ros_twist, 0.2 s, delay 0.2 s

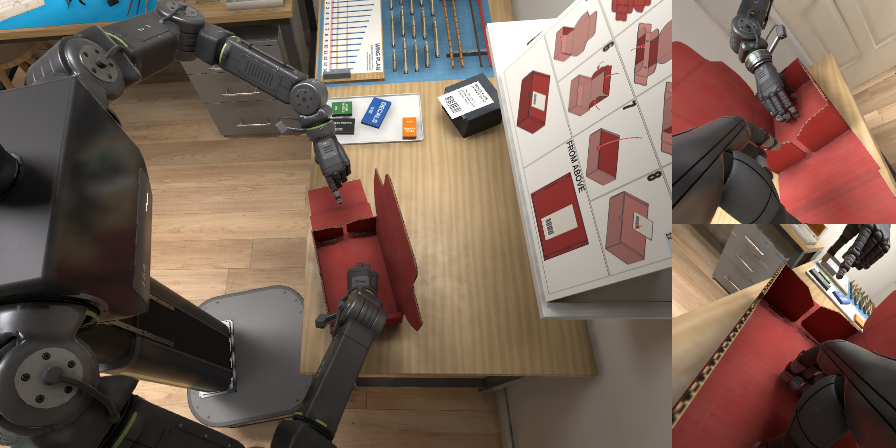R 410 -31 814, 1 1 -100, 14 99 1, 60, tips 12 2 104, 18 74 105, 3 75 105, -10 77 102, -23 78 91. L 399 206 893, 2 -13 -99, -20 97 -13, 61, tips 13 11 103, 13 -90 104, 5 -37 63, -9 -34 56, -18 -33 50. Base. Camera 409 -300 1723, -2 44 -90, 98 -16 -10

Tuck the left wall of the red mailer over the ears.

right_twist: {linear: {x: -0.001, y: 0.000, z: -0.005}, angular: {x: 0.00, y: 0.00, z: 0.00}}
right_gripper: {position: 0.060}
right_thumb: {thumb_x: 0.000, thumb_y: 0.000, thumb_z: 0.000}
right_index: {index_x: 0.000, index_y: 0.000, index_z: 0.000}
right_middle: {middle_x: 0.000, middle_y: 0.000, middle_z: 0.000}
right_ring: {ring_x: 0.000, ring_y: 0.000, ring_z: 0.000}
right_little: {little_x: 0.000, little_y: 0.000, little_z: 0.000}
left_twist: {linear: {x: 0.022, y: 0.058, z: -0.064}, angular: {x: 0.09, y: 0.02, z: 0.00}}
left_gripper: {position: 0.037}
left_thumb: {thumb_x: -0.005, thumb_y: -0.046, thumb_z: -0.053}
left_index: {index_x: -0.005, index_y: 0.049, index_z: -0.042}
left_middle: {middle_x: 0.000, middle_y: 0.000, middle_z: 0.000}
left_ring: {ring_x: 0.000, ring_y: 0.000, ring_z: 0.000}
left_little: {little_x: 0.000, little_y: 0.000, little_z: 0.000}
cmd_vel: {linear: {x: 0.000, y: 0.000}, angular: {z: 0.00}}
